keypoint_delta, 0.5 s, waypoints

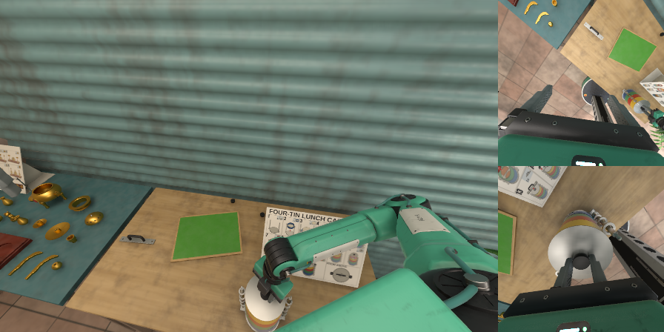R 56 687 190, -12 99 -11, 67 0 -74, 32. L -547 287 241, 0 100 0, 94 0 34, 110. Base. Head -20 40. Camera 907, 0 65 76, 100 0 0

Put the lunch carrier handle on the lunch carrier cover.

R501494500491500509505500491 L500500501500500499500501499 B500499500 E500500
